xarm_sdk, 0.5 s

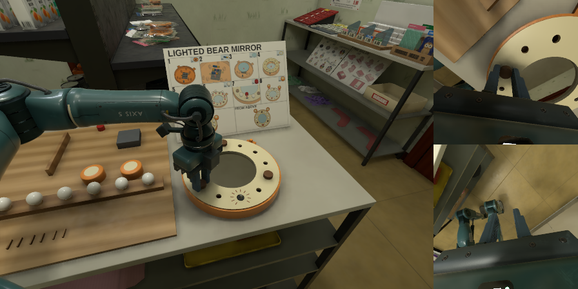R 316 -315 157, 0 0 -100, -6 -100 0, 30. L 426 163 53, 0 0 -100, 94 -34 0, 24. Base. Head 17 39. Camera 111 26 448, 74 23 -63, 30 -96 0
right.set_servo_cartesian([316.5, -315.4, 157.5, 179.8, 0.2, -3.7])
right.set_gripper_position(232)
left.set_servo_cartesian([426.2, 163.2, 52.8, -179.8, 0.1, 70.0])
left.set_gripper_position(183)
base.move(0.0, 0.0, 0.0)
head.move(17.2, 39.1)

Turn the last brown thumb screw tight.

right.set_servo_cartesian([316.3, -315.5, 157.4, 179.8, 0.2, -3.7])
left.set_servo_cartesian([425.9, 161.7, 53.8, -180.4, 0.2, 3.3])
left.set_gripper_position(145)
